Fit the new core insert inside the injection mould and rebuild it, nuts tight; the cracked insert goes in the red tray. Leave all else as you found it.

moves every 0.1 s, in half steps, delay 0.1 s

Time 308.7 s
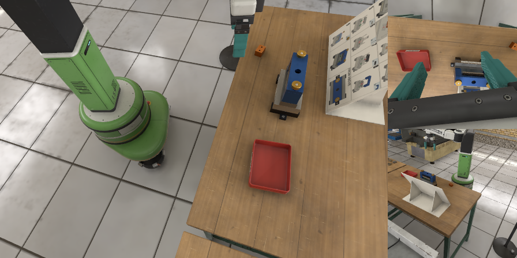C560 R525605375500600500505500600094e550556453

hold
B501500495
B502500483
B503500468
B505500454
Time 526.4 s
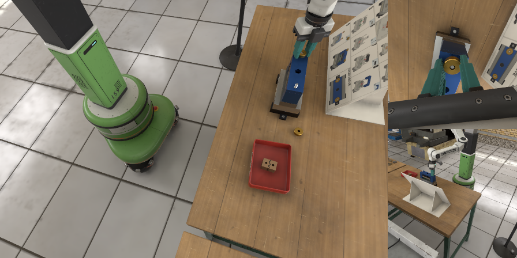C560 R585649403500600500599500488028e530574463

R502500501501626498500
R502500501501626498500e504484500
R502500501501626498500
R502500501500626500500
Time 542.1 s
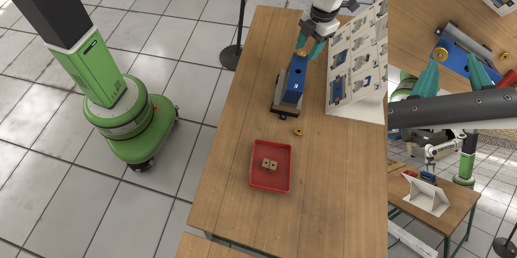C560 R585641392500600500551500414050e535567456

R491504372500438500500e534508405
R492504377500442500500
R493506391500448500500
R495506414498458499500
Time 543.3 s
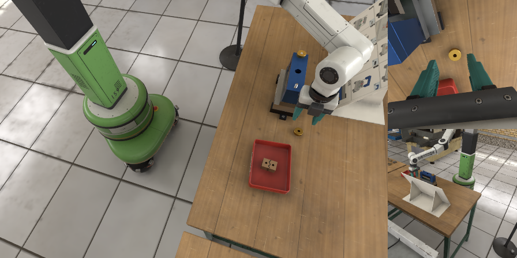C560 R582672350500600500594500467050e538585413

hold
hold
hold
hold
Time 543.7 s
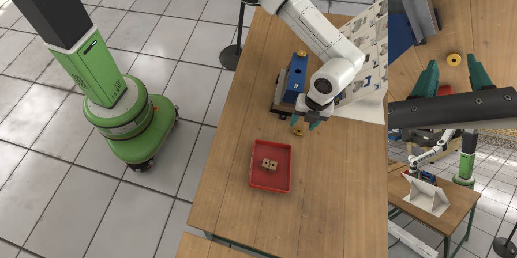C560 R582675350500600500595500468050e537586412

R500520493
R499538487
R496546488
R500538496
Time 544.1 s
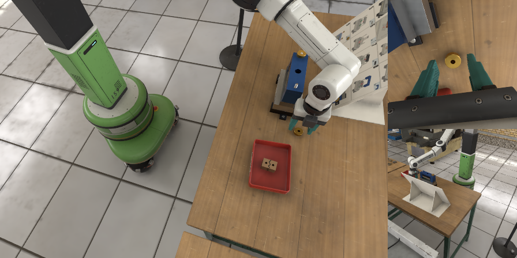C560 R582682348500600500595500468050e535590407

R500524500
hold
hold
R500500500500500500460
R500500500500500500460
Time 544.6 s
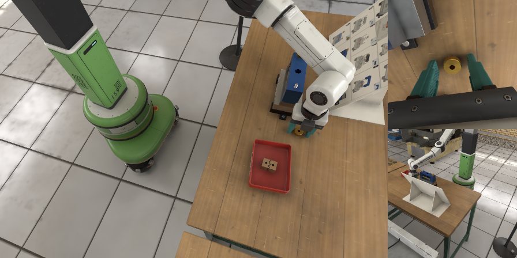C560 R582685348500600500595500468050e534591405

R498500499500500500460
R498498499500500500460
R500498500500500500464
hold
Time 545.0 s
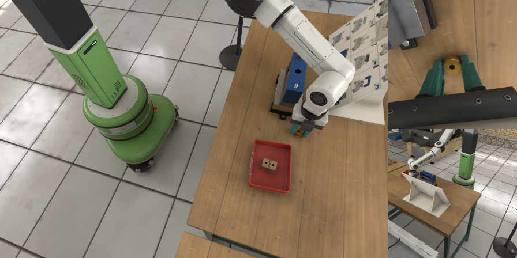C560 R582685348500600500595500468028e534591405

hold
hold
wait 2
R499462502500496500500
R498422503500486500500
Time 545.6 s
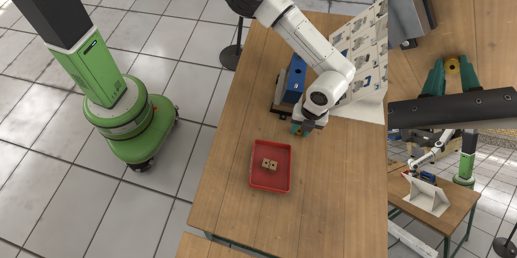C560 R581682347500600500595500469028e535590407

R498396511500454500500e529448556
R494394517499422502500e525448558
R492398524499400502500e520456555
R491406525501392503500e512462552
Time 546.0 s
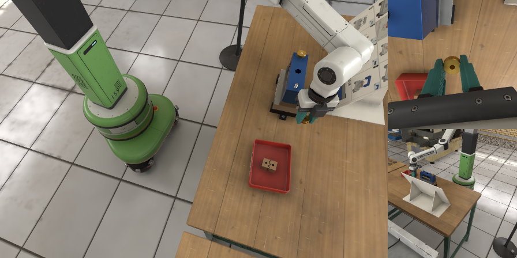C560 R581661351501600499599499516028e540580419

R488416526501390503500e509468546
R490422524499388502500e507472542
R491438525499388502500e503482537
R491456525499390502500e500494531
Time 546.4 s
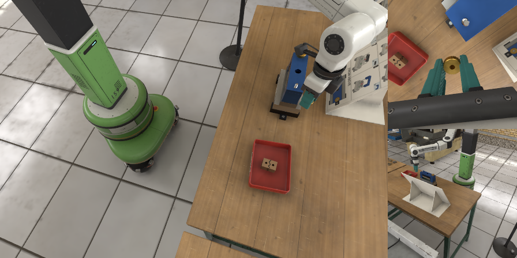C560 R579646356500600499557500582028e541575429

R491474525502390501500e495504527
R491482525502388501500e494506525
R492486524500388500500e493508526
R492488524498390499500e492510528
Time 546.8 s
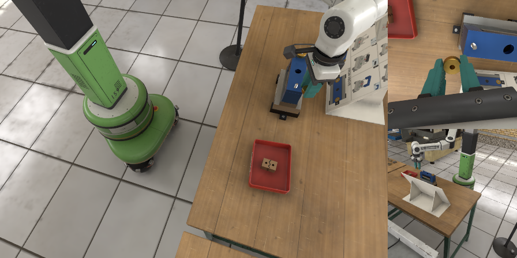C560 R577641361500600500481500598028e540576434

R491490525500390500500e491512525
R491490525499390502500e490516524
R490490524499390502500e490514524
R491492525500390500500
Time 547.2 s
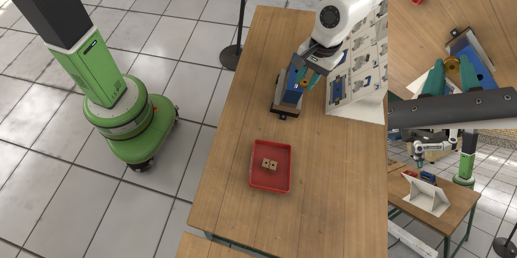C560 R575639366500600500417500556028e538579440

R492498524500394500500
R493506519500406500500
R494518513502440501500e490518508
R497528505500476500500
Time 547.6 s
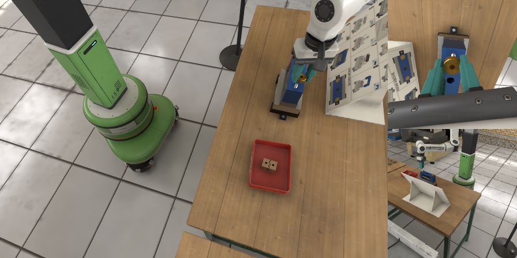C560 R574641370500600500400500496028e535584443

R499522502
R500508500500500500500
hold
hold
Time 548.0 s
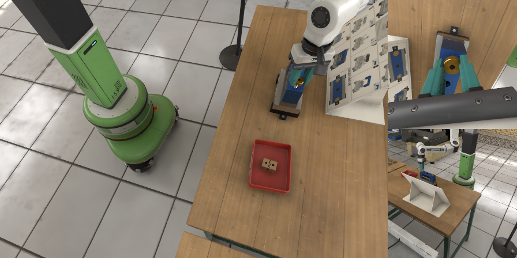C560 R574644370500600500400500494028e534585443

R500502500
R500506500500498500500
R500508500
R500506500
R500506500
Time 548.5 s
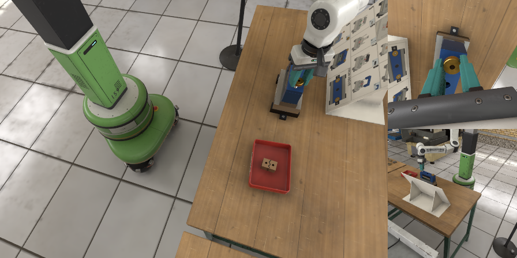C560 R574645370500600500400500493028e534586443

R500508500
R500508500
hold
hold
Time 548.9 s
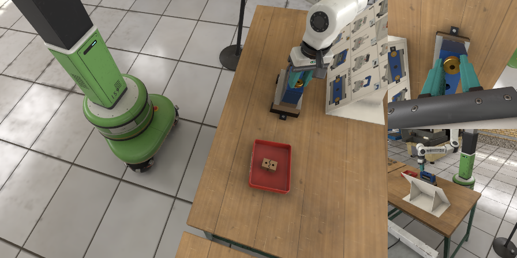C560 R574646370500600500400500493028e534586442

R500506500
R500512500500508500500
R500510500500550500500
R501504498500594500500e508480503
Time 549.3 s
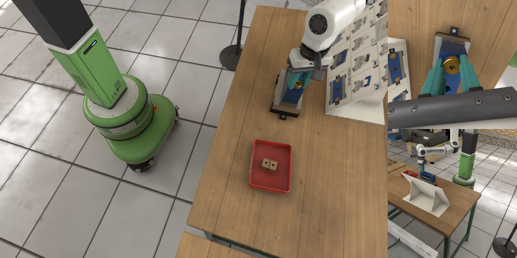C560 R574648370499600500400499506028e534586442

R501502498500620500500
R501502498500624500500e510474504
R501502498498626499500
R501502498500626500500e508476503
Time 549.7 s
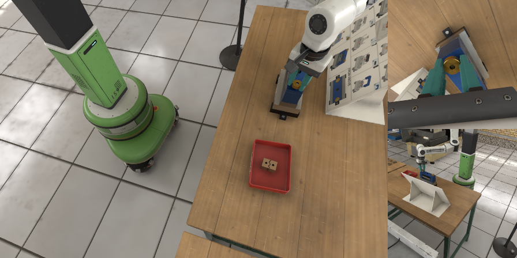C560 R574648370500600500440500580028e536581443

R500502500500626500500
R500502500500624500500e507476504
R500502500500624500500
R500502500500626500500
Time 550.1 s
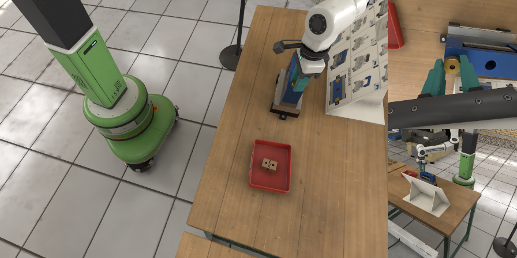C560 R574648370500600500524500597028e537577443

R500502500500626500500e506482499
R500502500500624500500
R500502500500624500500
R500502500500624500500e506484499
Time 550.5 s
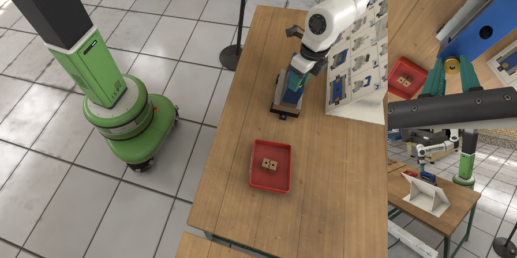C560 R574648370500600500591500542028e538574443

R500502500500626500500
R500502500500626500500e506482499
R502502501500624500500
R502502501500624500500
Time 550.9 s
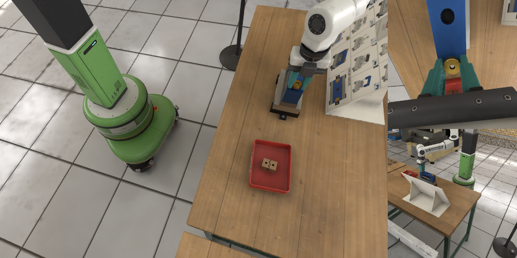C560 R574648370500600500590500456028e539570443

R502502501500624500500e503490499
R502502501500624500500
R503502499500624500500e503486499
R503502499500624500500
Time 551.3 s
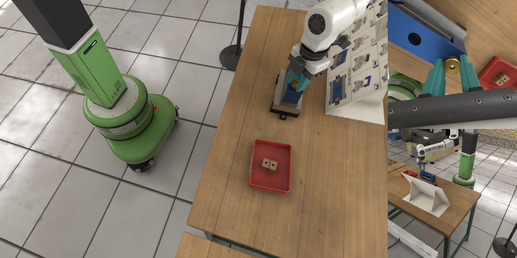C560 R574648370500600500522500402028e540568443

R503502499500624500500
R503504499500616500510e502492497
R503504499500576500508
hold
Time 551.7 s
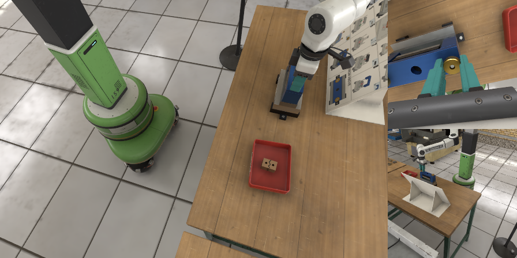C560 R574648370499600500449500414028e540567442

hold
R498498499500492500500
R498498499500452500500
R499498502500406500500e498504503
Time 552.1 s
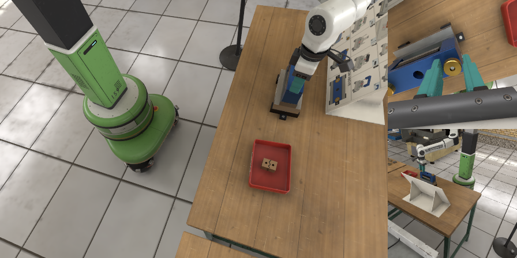C560 R574648370499600500459500409036e540567442

R499498502500380500500
R500498500500376500500
R498500499500376500500e498512499
R500500500501376498500
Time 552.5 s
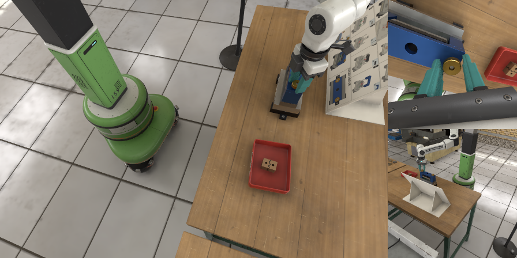C560 R574648370499600500543500410036e540569442

R500498500501376498500e498504503
R500498500500376500500
R500498500500376500500e496510502
R498500499500376500500
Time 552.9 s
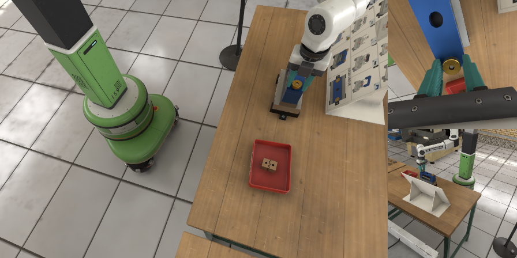C560 R574648370500600500597500477036e539571443

R498500499500376500500e496510502
R500500500500376500500
R499498502500376500500
R500498500500376500500e494514501
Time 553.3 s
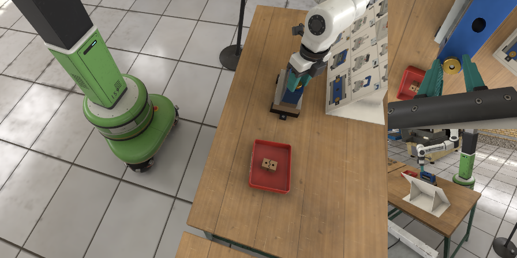C560 R574648370500600500579500561036e538575443

R500500500500376500500
R500500500500376500500e494514501
R499500502500376500500
R500498500498376499500e494516501
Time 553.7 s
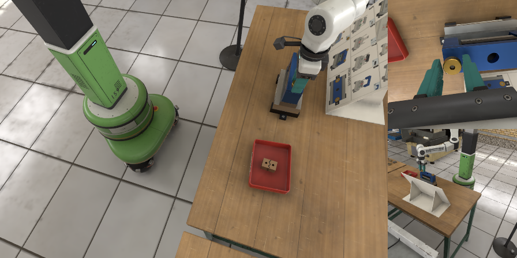C560 R574648370500600500502500600036e537578443

R498498499500376500500
R500498500500376500500
R500500500500376500500e493520500
R500500500498376499500
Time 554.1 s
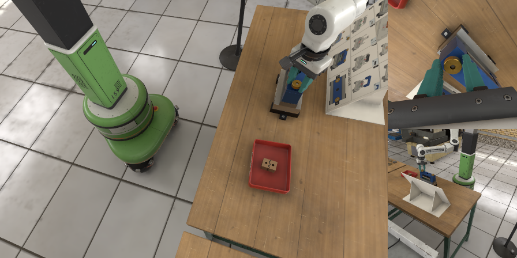C560 R574648370500600500424500565036e535582443

R500498500500376500500e491520499
R498498499500384500464
R500498500500424500500
hold
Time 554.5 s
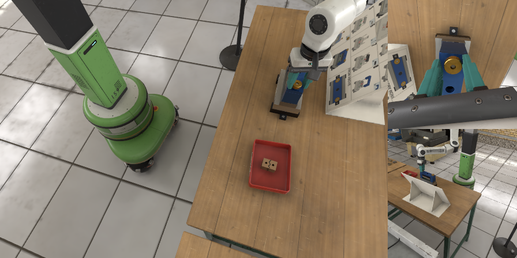C560 R574648370500600500400500494035e534587442

hold
hold
hold
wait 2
R500500500501550498500e506486502
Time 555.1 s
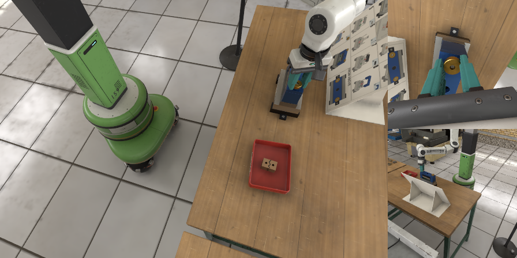C560 R574648370500600500400500492028e534587442

R500500500501600498500
R500500500500622500500e511472505
R502500501500624500500
R502500501501624498500
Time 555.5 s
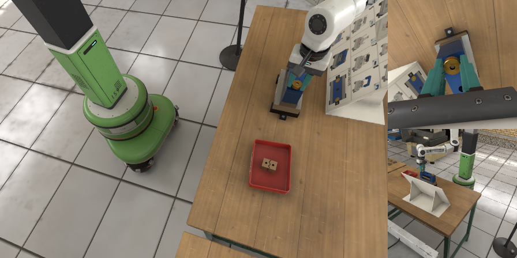C560 R574648370499600500424500565028e536582443

R502500501501624498500e508476503
R503500499500624500500
R503500499500624500500e507476500
R503500499498624499500
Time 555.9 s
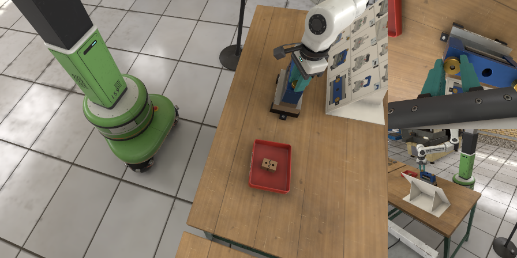C560 R574648370499600500502500600028e537578443

R503500499499624497500
R503500499499624497500e507480500
R501500498500624500500
R501500498500624500500
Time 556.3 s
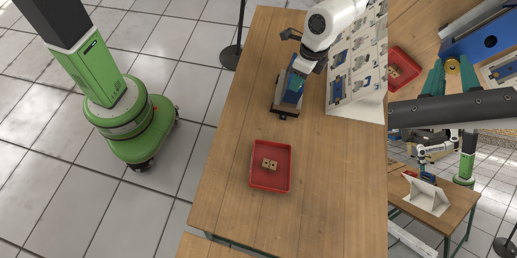C560 R574648370499600500579500561028e538574443

R501500498498626499500e506484499
R501500498498626499500
R501500498500624500500
R501500498500624500500e504486498
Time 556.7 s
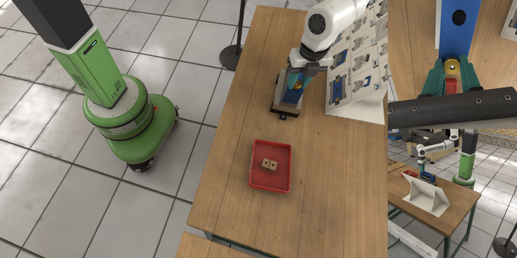C560 R574648371500600500597500477028e539571443

R501500498500624500500
R501500498500624500500
R501500498500624500500e504486498
R501500498500624500500
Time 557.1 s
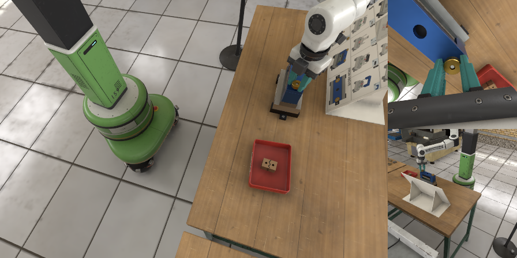C560 R574648370500600500543500410028e540569443

R498500499500624500500
R500500500500624500500e502488501
R500500500500616500510
R500500500500576500508
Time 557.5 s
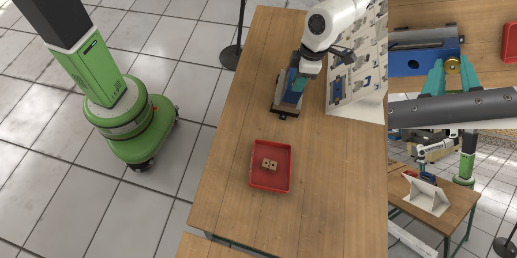C560 R574648370500600500459500409028e540567442

hold
hold
R500500500500500500500
hold
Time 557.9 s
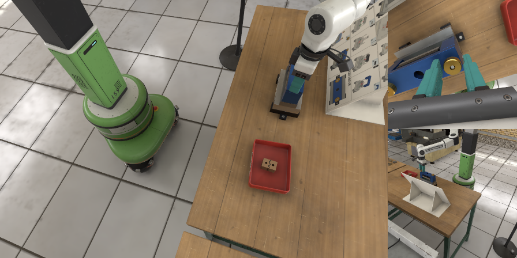C560 R574648370500600500447500415038e540567442

R498500499500492500500
R498498499500450500500
R500498500500406500500e499502502
R500500500500382500500
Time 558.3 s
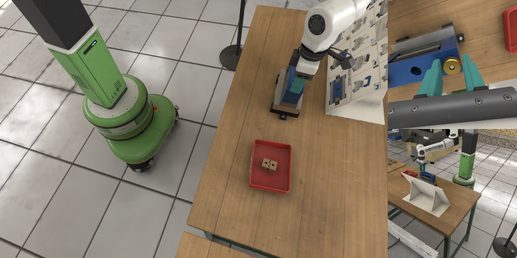C560 R574648370500600500478500402036e540567442

R500500500500376500500e498504503
R498500499500374500500
R500498500500376500500
R500500500500376500500e496510502
